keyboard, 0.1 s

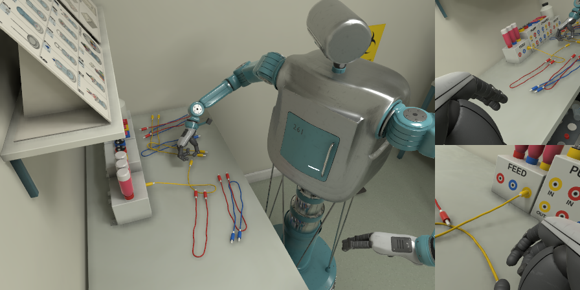R -119 936 1030, 27 90 -34, -79 1 -61, 11, tips 17 28 106, 18 66 108, 6 44 74. L 391 727 452, -9 92 37, 98 15 -15, 96, tips 15 12 123, 21 -106 124, 4 -106 125. Base. Camera 978, 0 64 77, 100 0 0

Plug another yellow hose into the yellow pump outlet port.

R> a1 r2 w3 q3 z7 thumb 0 -5 1 index 0 5 0
